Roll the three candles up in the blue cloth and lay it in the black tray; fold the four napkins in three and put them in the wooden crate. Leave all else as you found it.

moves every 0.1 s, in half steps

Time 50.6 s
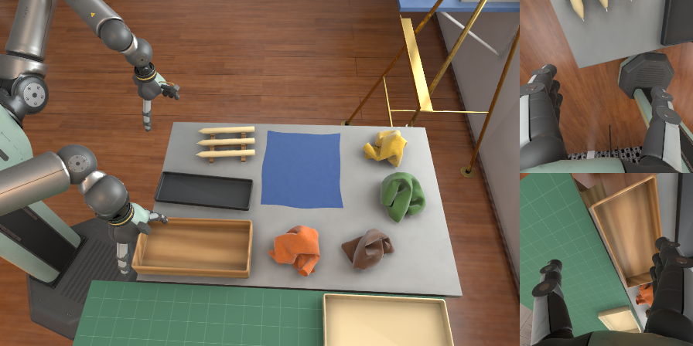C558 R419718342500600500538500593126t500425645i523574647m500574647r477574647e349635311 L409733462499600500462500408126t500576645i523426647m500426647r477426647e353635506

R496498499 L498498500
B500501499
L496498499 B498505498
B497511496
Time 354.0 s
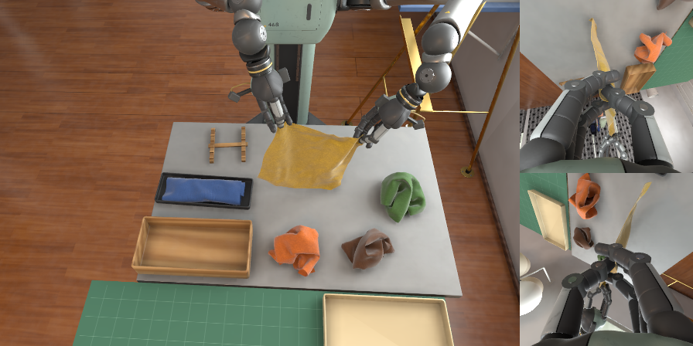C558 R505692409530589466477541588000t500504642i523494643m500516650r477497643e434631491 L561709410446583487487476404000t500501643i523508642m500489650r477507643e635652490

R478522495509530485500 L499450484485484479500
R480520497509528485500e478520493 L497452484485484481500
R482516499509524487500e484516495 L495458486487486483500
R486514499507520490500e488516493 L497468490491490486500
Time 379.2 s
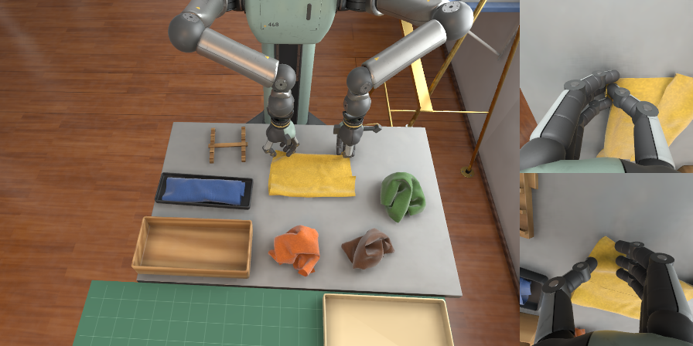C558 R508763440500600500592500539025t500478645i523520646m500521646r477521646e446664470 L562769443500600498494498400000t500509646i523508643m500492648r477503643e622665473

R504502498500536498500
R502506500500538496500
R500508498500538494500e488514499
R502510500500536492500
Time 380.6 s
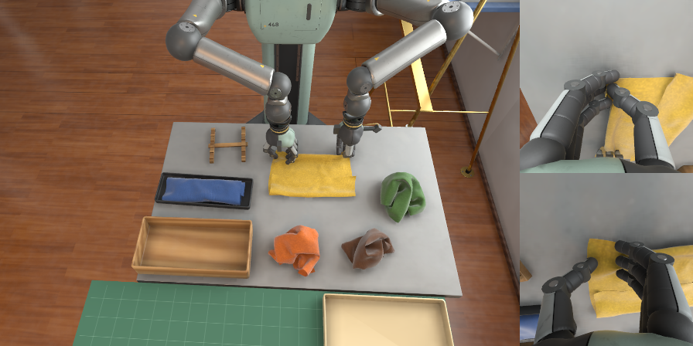C558 R509769439506600499600494492025t500479644i523520646m500521646r477521646e442671469 L562769443500600498494498400000t500509646i523508643m500492648r477503643e622665473

R500504502
hold
L498502502
hold
R498504502t500498501
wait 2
R498502502t500500501r500501500
R498498504r500499500
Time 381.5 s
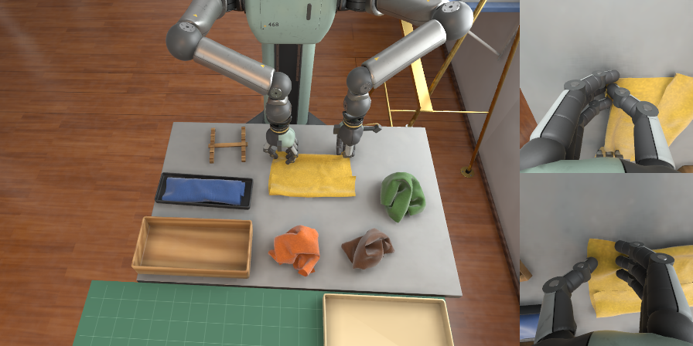C558 R509769439506600499600494492025t500479645i523520646m500521646r477521646e442671468 L562769443500600498494498400000t500509646i523508643m500492648r477503643e622665473

R500496506500504498500
R503492510500510498500t500499500
R503492514500518498500
R505496514500526498500
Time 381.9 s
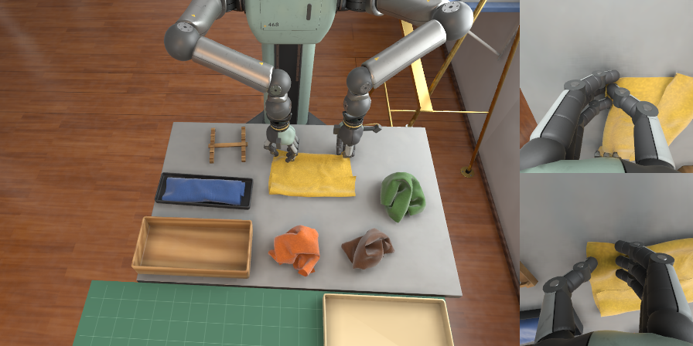C558 R510768441507600499598493482025t500478645i523520646m500521646r477520646e441671469 L562769443500600498494498400000t500509646i523508643m500492648r477503643e622665473

R505502512500522500500
R502506508500514500500r500500501
R500506506500508500500
R500506504
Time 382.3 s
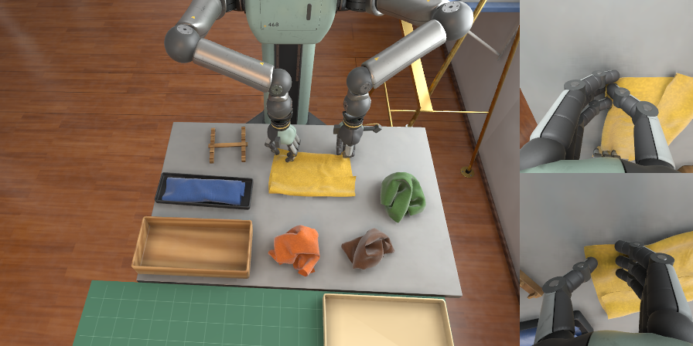C558 R510769442506600498596493472025t500478645i523520646m500521646r477521647e441672468 L562769443500600498494498400000t500509646i523508643m500492648r477503643e622665473

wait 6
Rt500499501
hold
hold
Rt500502500i500497500m500497500r500496499
Rt500504500i500496500m500495500r500494499
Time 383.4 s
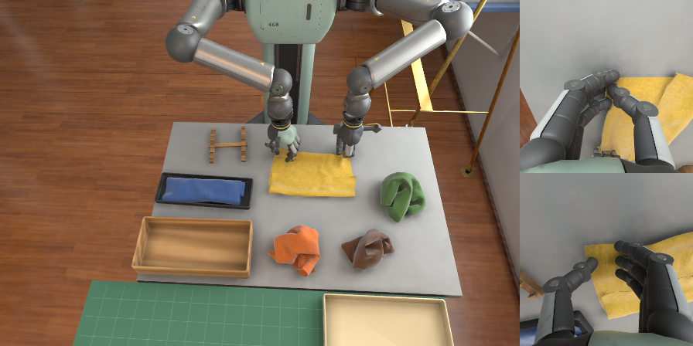C558 R510769442506600498596494472023t500479645i523519646m500519646r477519647e441673468 L562769443500600498494498400000t500509646i523508643m500492648r477503643e622665473

Rt500504500i500496500
R500504500t500504500i500496500m500495500r500496500
Rt500504500i500496500m500495500r500496500
R500504502i500496500m500495500r500496500
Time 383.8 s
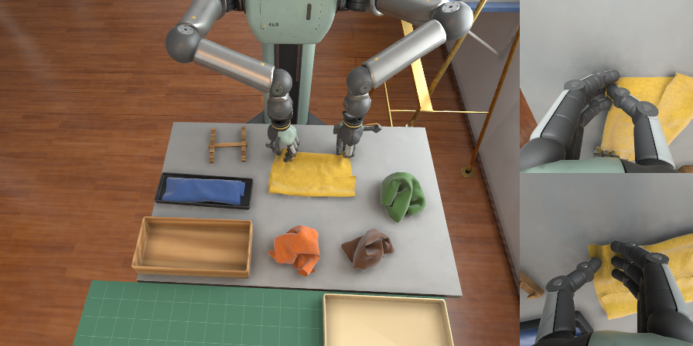C558 R510769442506600498596494472013t500484644i523515646m500514647r477514646e441673468 L562769443500600498494498400000t500509646i523508643m500492648r477503643e622665473

Rt500503501i500496500m500495500r500496500
Rt500503501i500496500m500495500r500496500
Ri500496500m500494500r500496500
Rt500503500i500496500m500494499r500496500
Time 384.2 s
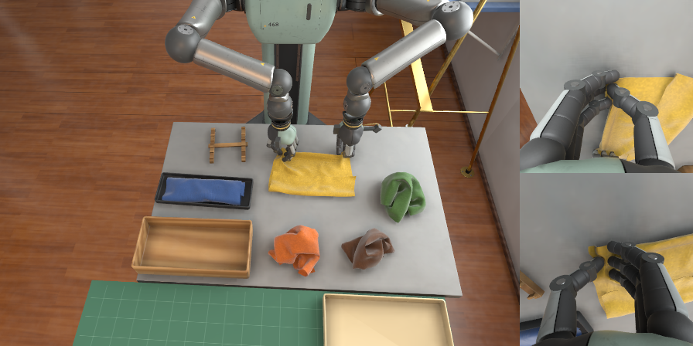C558 R510769442506600498596494472003t500488644i523510646m500509647r477509646e441673468 L562769443500600498494498400000t500509646i523508643m500492648r477503643e622665473

Rt500504500i500496500m500494499r500496500
R500504502t500503501i500496500m500494500r500496500
Rt500503501i500495500r500495500
Rt500498500i500495500m500493499r500495500
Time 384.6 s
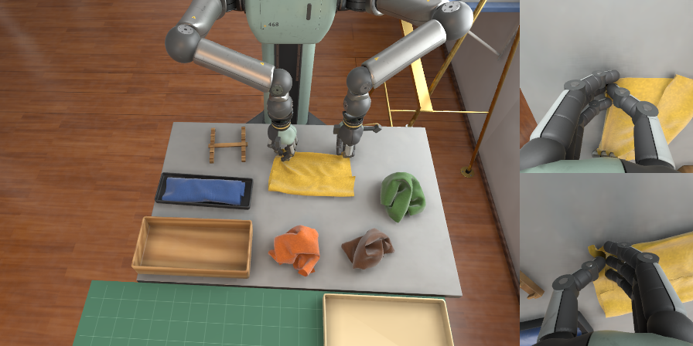C558 R511769442506600498596493472000t500490645i523505647m500506648r477504647e441673468 L562769443500600498494498400000t500509646i523508643m500492648r477503643e622665473

Ri500495500m500498499r500495500
Rt500503499i500499500m500495498r500499500
Rt500510497i500498498m500493497r500497498
Rt500516494i500495497m500490496r500495497
Rt500517493i500494497m500488495r500494497
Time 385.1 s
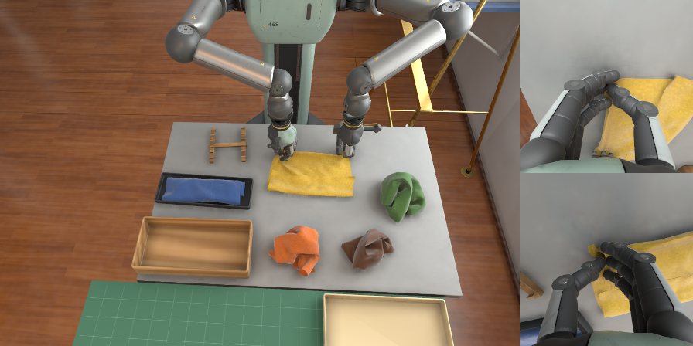C558 R511769442506600498596493472000t500490645i523501645m500507648r477500645e441673468 L562769443500600498494498400000t500509646i523508643m500492648r477503643e622665473

R500504502t500516492i500496498
R502504500
hold
R502504502r500499499
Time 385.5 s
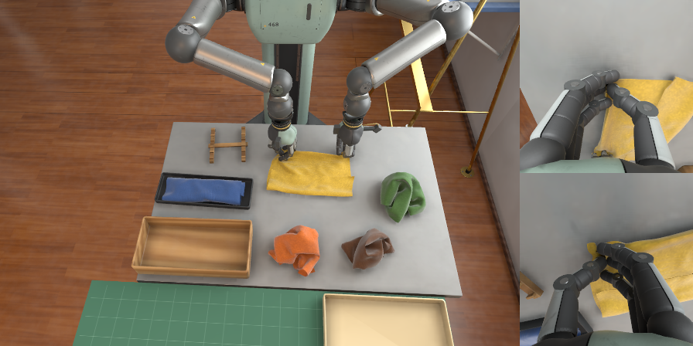C558 R511769442507600498596493472000t500492644i523497643m500507648r477496643e441673468 L562769443500600498494498400000t500509646i523508643m500492648r477503643e622665473

hold
R502504502
hold
hold
hold
R500504502
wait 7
R498498502 L498496502
R498492500 L498490502
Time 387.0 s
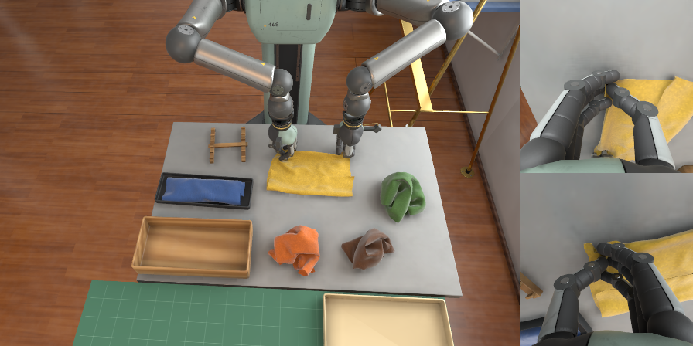C558 R511769442506600498596493472000t500496642i523497643m500506648r477495643e442673468 L562769443500600499494499400000t500508646i523508643m500491649r477503643e622665473

R496486498 L498484500
R496480500t500509496 L498478500
R496480500e496482504 L498480500
R496486500e500480504 L498486500
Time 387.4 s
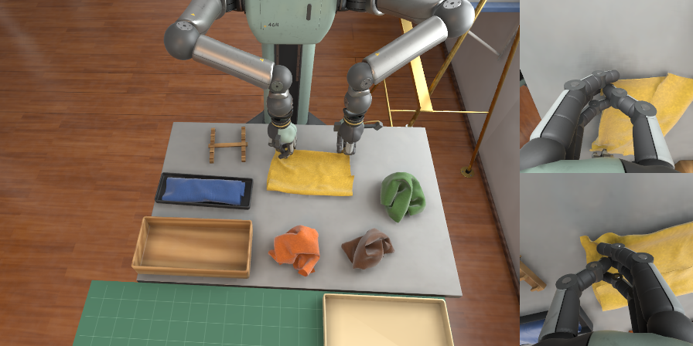C558 R510765441507600498596493472000t500498642i523497643m500508649r477495643e441670469 L562765442500600498494498400000t500504644i523508643m500489650r477503643e623664474

R496492500i500499500m500485493 L500492500
Rt500507496m500488494r500501500
Rt500507497i500500501
Rr500501501 L498498502
Rt500503499i500503501m500490495r500503501
Rt500496502i500506502m500494497r500506503
